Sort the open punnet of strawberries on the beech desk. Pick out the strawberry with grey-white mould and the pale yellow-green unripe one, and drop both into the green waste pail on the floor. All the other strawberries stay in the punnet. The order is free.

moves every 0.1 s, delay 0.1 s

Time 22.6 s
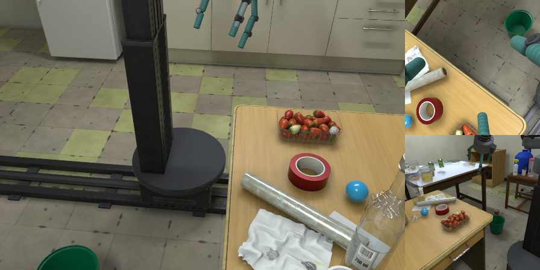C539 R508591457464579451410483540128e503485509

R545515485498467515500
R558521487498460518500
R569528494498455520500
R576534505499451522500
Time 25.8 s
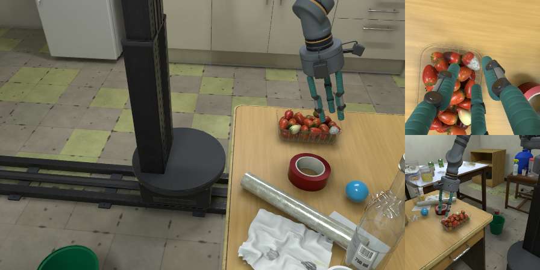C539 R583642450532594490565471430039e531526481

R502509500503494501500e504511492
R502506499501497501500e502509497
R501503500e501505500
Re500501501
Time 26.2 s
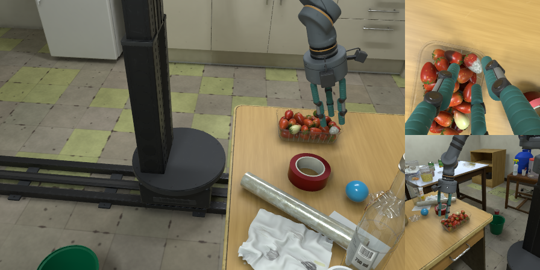C539 R584645449530595497571475435039e533530478

hold
R500500500
R501502500
R503507500500500499500
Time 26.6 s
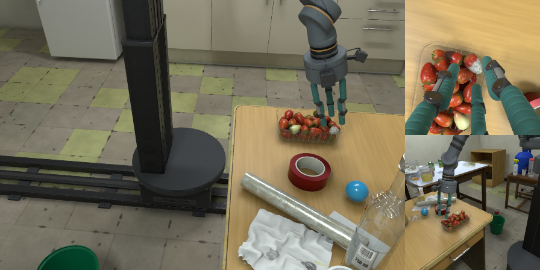C539 R584645449530595497571475434039e533531478

R504510500
R504512501
R504511500
R503509500
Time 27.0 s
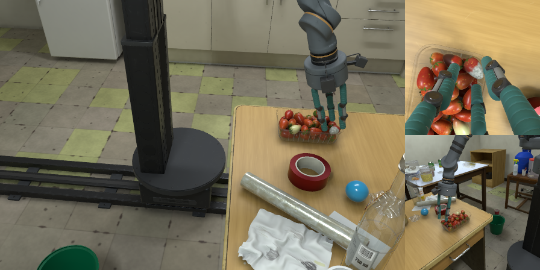C539 R585650450531595497571475434039e534534477

R502506500
R501505500
R501504500
hold
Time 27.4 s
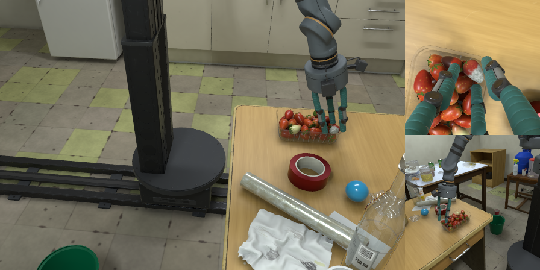C539 R586652449531595497571474434038e535537477

hold
hold
R501503500500500500490
R501503500500500500490
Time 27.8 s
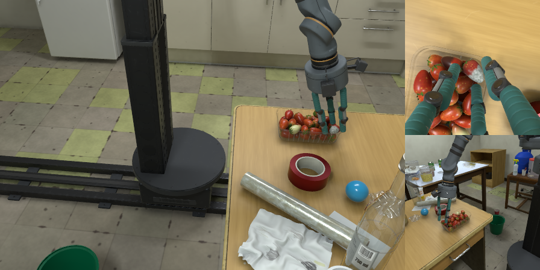C539 R586652449531595497571474434038e535537477

R501503500500500500490
R500503501501500500489
hold
hold
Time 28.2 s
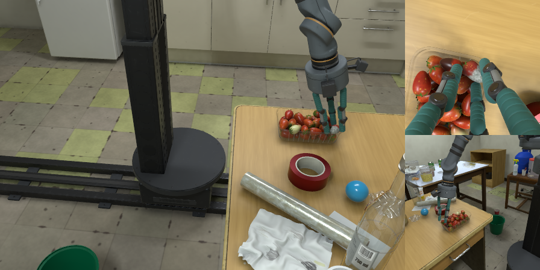C539 R586652449532595497571474434028e534537477

R500503501500500501500
hold
hold
hold
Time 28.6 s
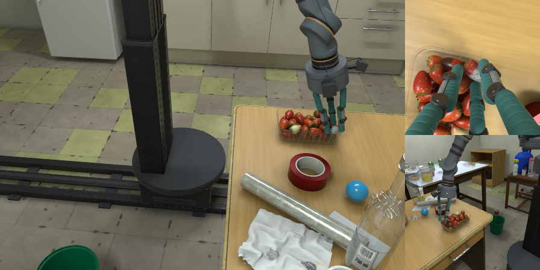C539 R587652449531595496571474435027e535537477

R500501501
R500499501
R500495500
R500490499
R500483499
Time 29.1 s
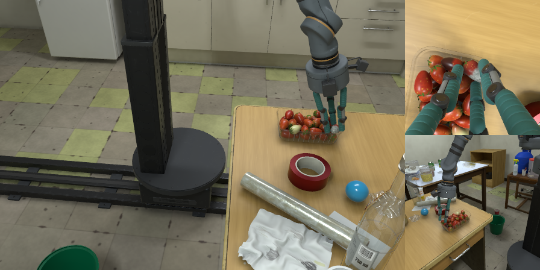C539 R587651449531595497571475434027e535536477

R499479501501501500500
R497480506505504499500
R494485511509508497500
R494491513512510496500
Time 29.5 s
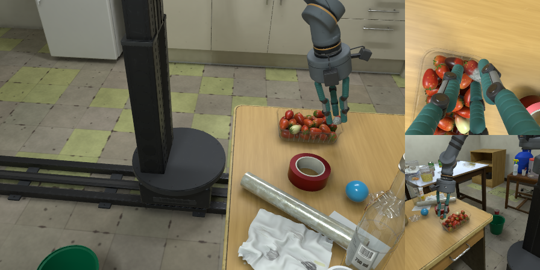C539 R586643450531595499569476432027e533529478

R495495514514511495500
R499496512514511494500
R500495510513511493500
R502493508512512492500
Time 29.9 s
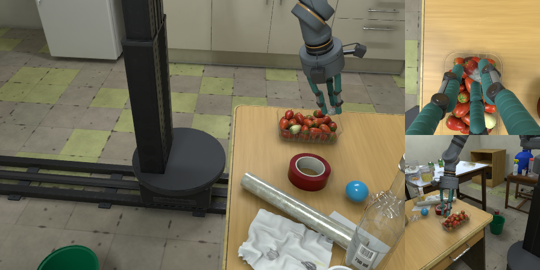C539 R584640456539592510555485418027e527529476

R503492506512512492500
R504490503512512492500e489500493
R505489500511512491500e490498492
R506488497510512490500e489501492
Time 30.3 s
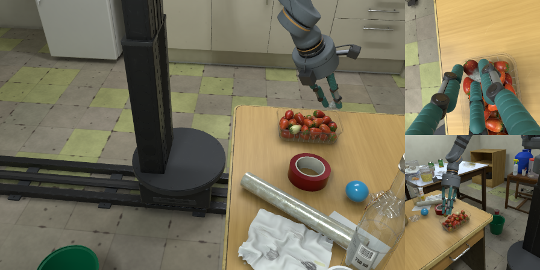C539 R585636458551584517538495408027e522529474

R506487494509513490500e490500493
R505486490508513490500e489499494
R505485488508513490500e489499494
R504485486507512490500e490500493
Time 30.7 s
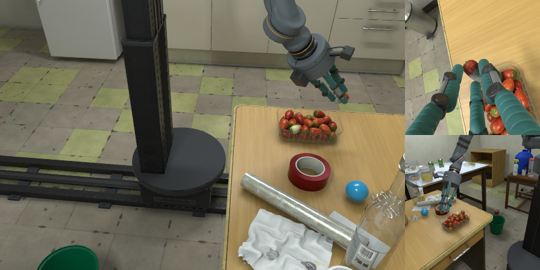C539 R588631456566573516520503402027e518529471

R503486486505510491500e492499494
R502490488503508493500e495500495
R502492490502506495500e497500496
hold
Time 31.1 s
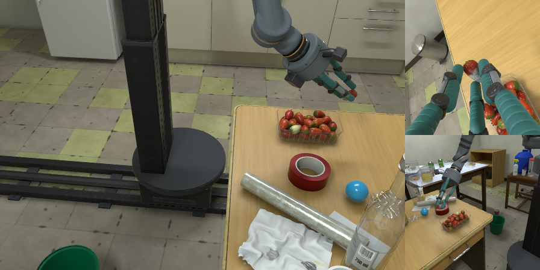C539 R589625450577563510505509401027e514529469

R500499498500501499500
hold
hold
hold
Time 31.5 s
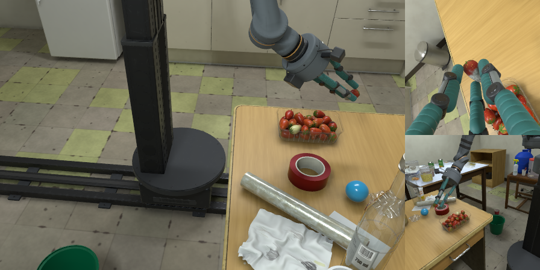C539 R590624449579561508502510400027e514529468

hold
B498500497
B493500489
B486500476
B477500464
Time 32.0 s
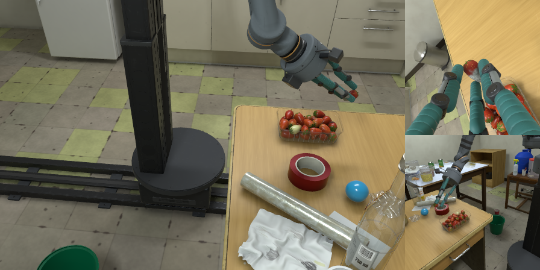C539 R587624447579561507501510400027e511529468

B470499452
B463498443
B458496434
B454493429
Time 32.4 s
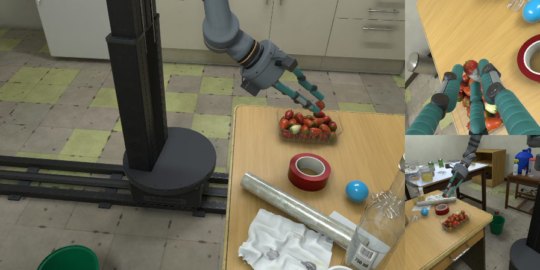C539 R558624433579561496488510401027e486529464

B452491425
B451488423
B453485423
R500500500 B455483425
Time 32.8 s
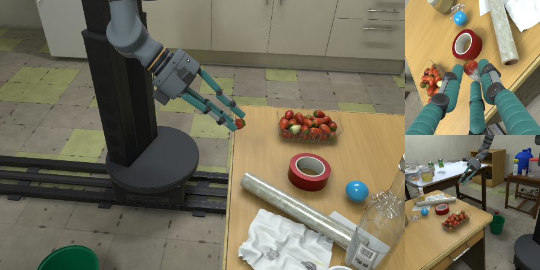C539 R506624416576561479466510406027e442529462

B459482430
B464481437
B471482445
B477485456
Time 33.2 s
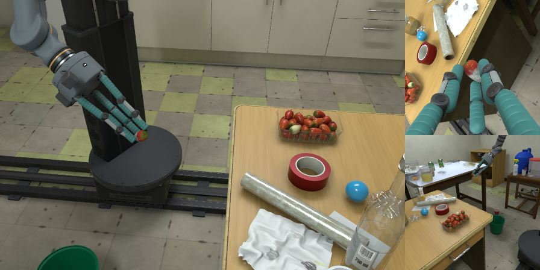C539 R452624407570561463447510416027e400529465

B483489467
B490493479
B496497491
hold
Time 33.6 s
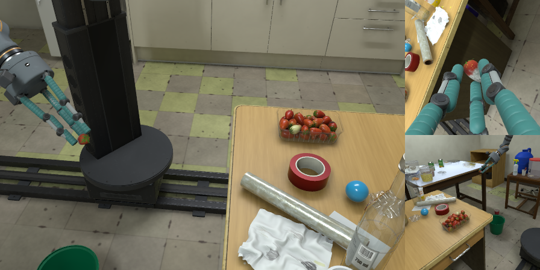C539 R425624405566561456439510422027e380529469

hold
hold
hold
hold
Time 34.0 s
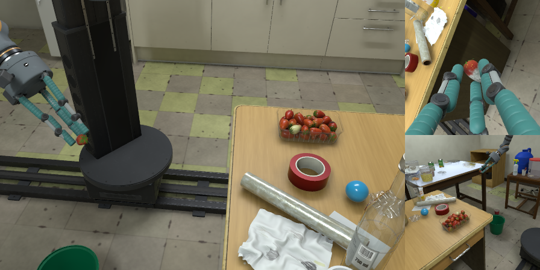C539 R426624405566561456439510422027e380529469

hold
hold
R500501500
R500505500e500505500
R500510500e500510500
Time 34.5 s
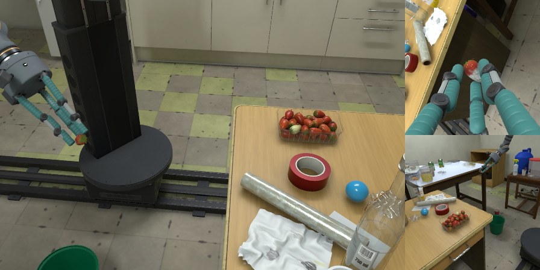C539 R425624405566561456438510422027e379529469

R500515500e500515500
R500519500e500519500
R500524500e500523500
R500526500e500526499
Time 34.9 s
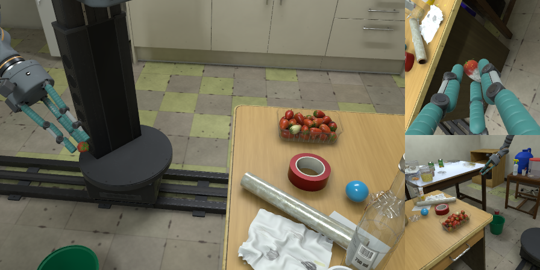C539 R425632405566561456438510422027e379538468

R500525500e500525499
R500523500e500523500
R500522500e500522500
R500520500e500520500
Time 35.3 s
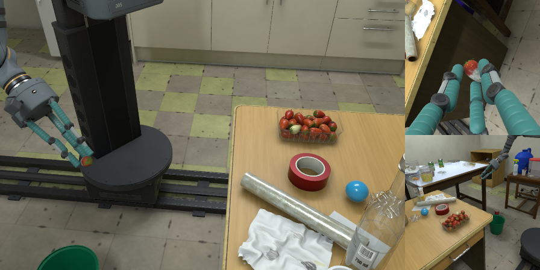C539 R425641405566561456438510422027e379546468

R500519500e500519500
R500518500e500518500
R500517500e500517500
R500515500e500516500
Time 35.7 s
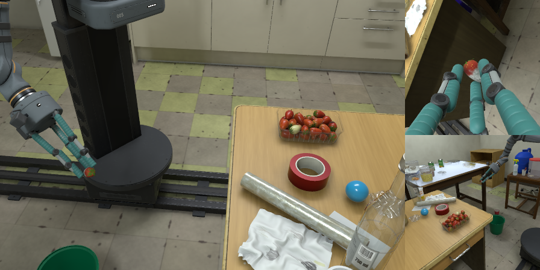C539 R425650405566561456438510422027e379554468

R500518501e500518500
R500519501e500519500
R500520500e500520500
R500520499e500521500
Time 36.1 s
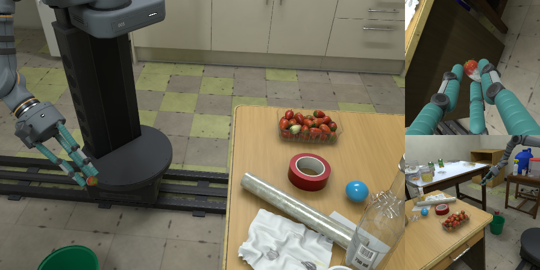C539 R425657405566561456438510422027e379562468

R500520500e500520500
R500518500e500518500
R500517500e500517500
R500516500e500516500
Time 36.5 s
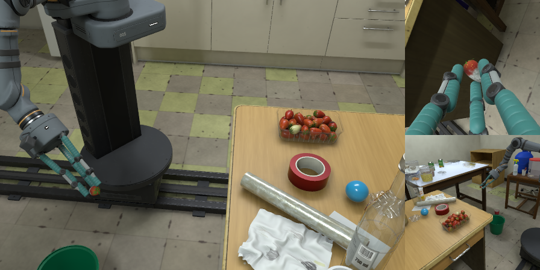C539 R425666405566561456438510422027e379570468

R500516500e500516501
R500517500e500517500
R500516500e500516500
R500515500e500515500
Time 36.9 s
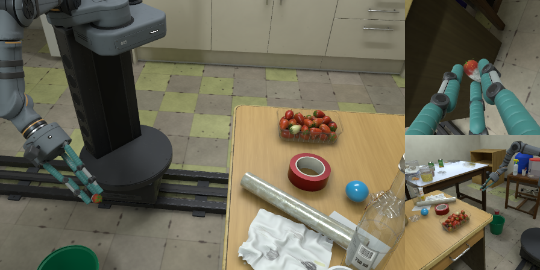C539 R425673405566561456438510422027e379578468

R500513500e501512500
R500508500e500510502
R500503500e500503502
hold
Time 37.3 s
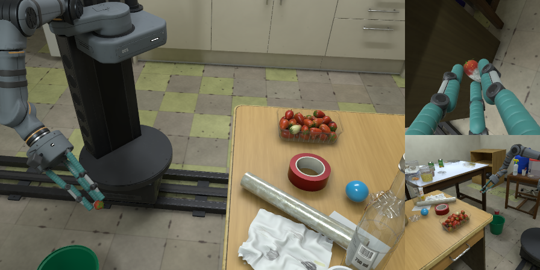C539 R426678405566561456438510422027e380583469

hold
hold
hold
hold
R500503498500501500500
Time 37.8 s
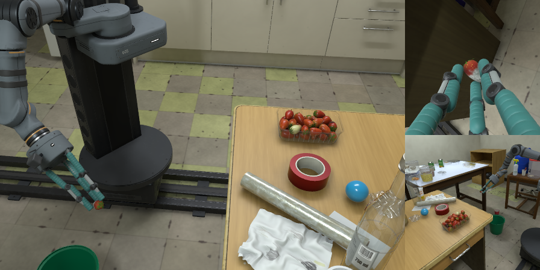C539 R425678405566561456438510422027e380583469

R499508495500503500500
R497515491500506499500
R495522487501509499500
R492528484501511499500e504521491
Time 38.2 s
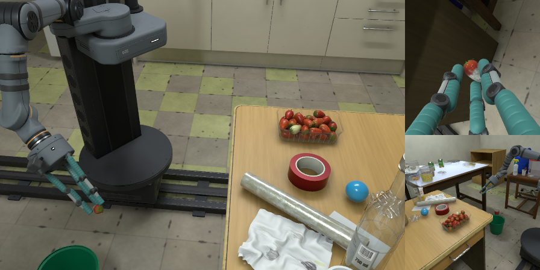C539 R425682403564561453435510425027e380586468

R490534483501513500500
R486540483501516500500
R482544485501518499500e505536491
R477549488500520499500
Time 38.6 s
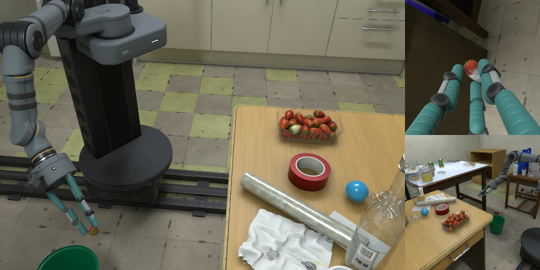C539 R421696396555561443423513438027e382598464

R472555492500522499500e506545495
R468557498501523499500e506549497
R465558505501523499500e505550502
R463557512501523499500e504551507
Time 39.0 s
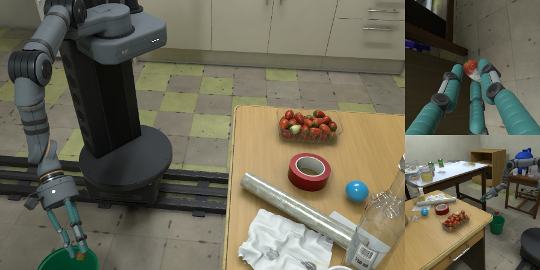C539 R410718393538560430408516464027e383617462

R462554520500523499500
R464550525500521499500
R466546530500520499500
R468541532500518499500
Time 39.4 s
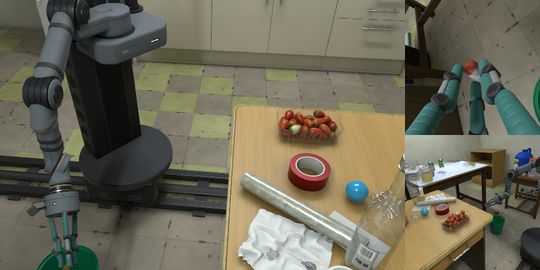C539 R394741400516560422402519494027e384639467

R471536534500516500500
R474530533500515499500
R478525531500513499500
R482520527501510500500
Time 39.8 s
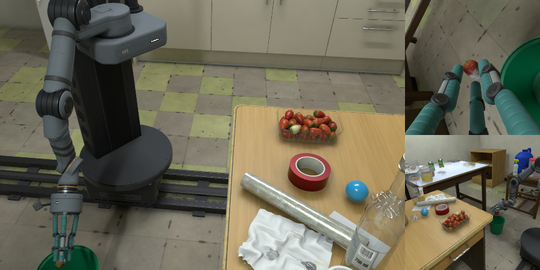C539 R382757414498560420404521517027e385654478

R487515522500508500500
R491511516500506500500
R495506510
R498502504
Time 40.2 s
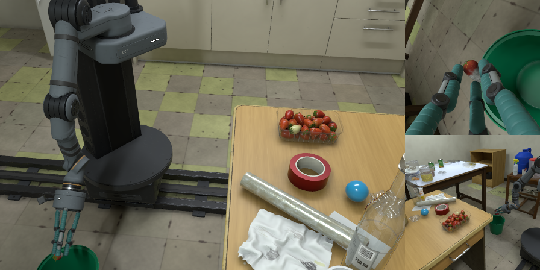C539 R376764424489560421407521529027e385661486

hold
hold
Re500500496
hold
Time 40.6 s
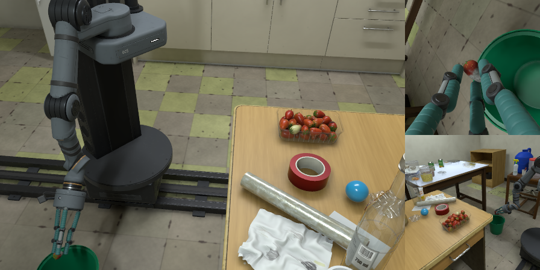C539 R376764425488560421407521530027e385661486

Re500500495
hold
hold
hold
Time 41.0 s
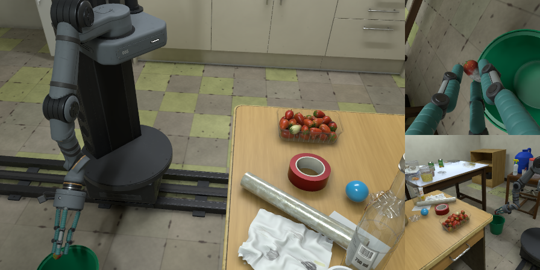C539 R376764425488560421407521530027e385661484

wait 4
Re499499498
Re500499498
Re500500499
Re500500500
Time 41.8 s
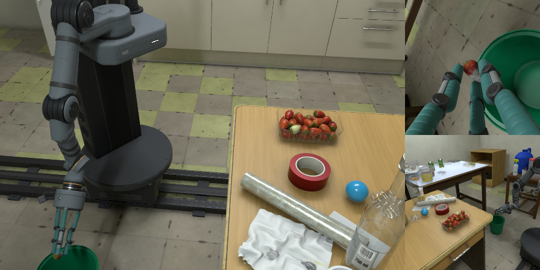C539 R376764425488560421407521530027e385661484

Re500500500
Re518502519
Re521503523
Re526504528
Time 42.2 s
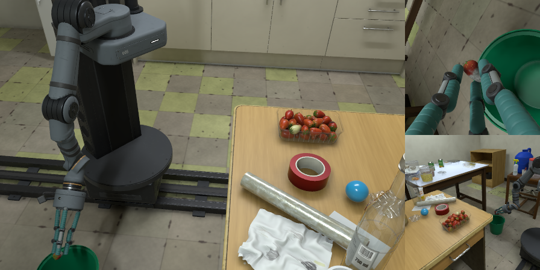C539 R376764424489560420407522530027e385661484

Re531505534
Re532506536
R496501516501501502500e530506534
Re530506531
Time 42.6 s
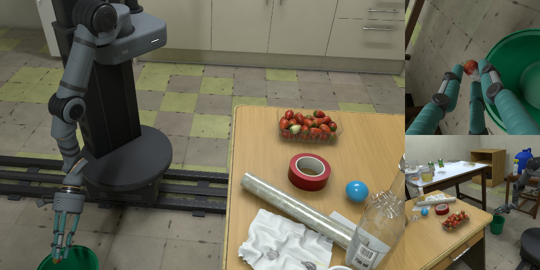C539 R377764422490559420407523528027e390662488

R497501508501502501540e524509521
R498501502500501500540e513505511
R498499500500501500540
R499499500500501501540
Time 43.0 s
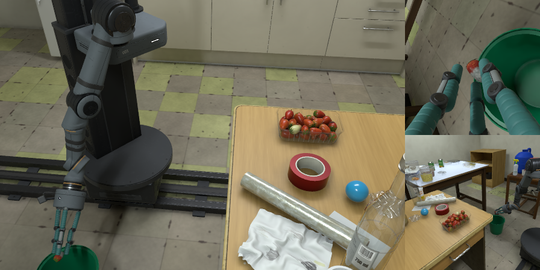C539 R376764425489560421407522529033e399665497

R500499500500500501540
R500499500500500500540
R500498500500500500540
R502495499500500500533
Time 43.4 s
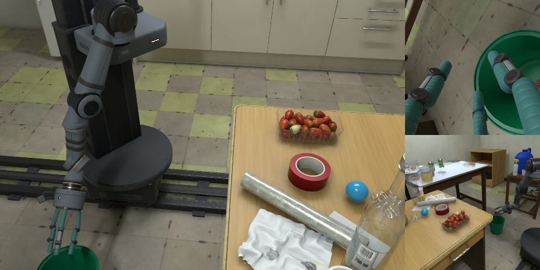C539 R376764425488560421407521530067e400664497

R506490500500499501500e505490499
R511483500501497501500e508481499
R516476500501495502500e507474497
R522468501501493502500
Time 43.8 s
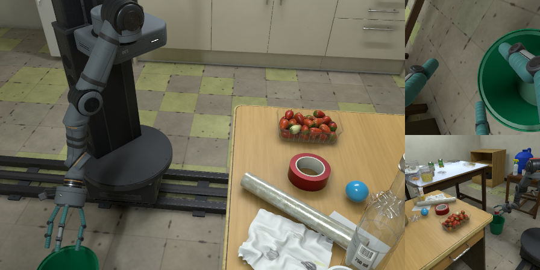C539 R379758425490561421406520527100e402656496

R527461501502492503500
R530456500502491503500
R531455500501491503500
R531456500501491503500
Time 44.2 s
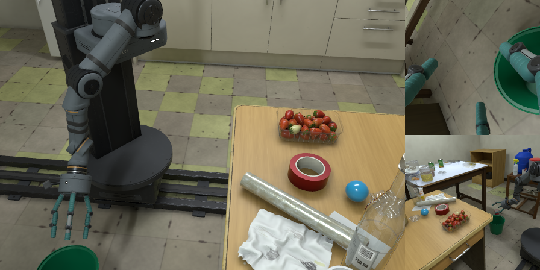C539 R389744426496562422403515518100e405641495

R532456501502491503500
R531456501502490503500
R531456500501490502500
R531455500501491502500
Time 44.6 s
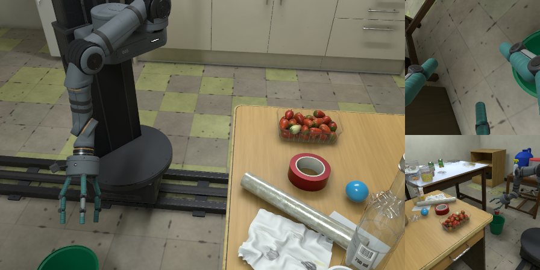C539 R402724427503564424401510505100e410620494

R532455500502491503500
R532456501502490503500
R531456501502490503500
R531456501502490503500
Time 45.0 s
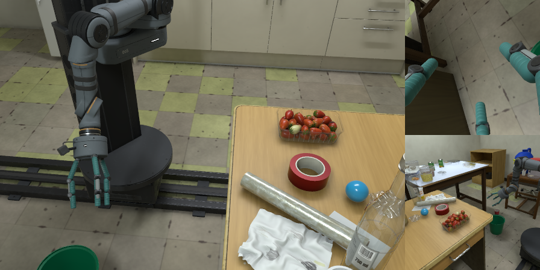C539 R415705427510567426400506492100e417599495

R532455500501490503500e519455503
R532455500501490502500e519455506
R531456501502491502500e521459511
R531456501502491503500
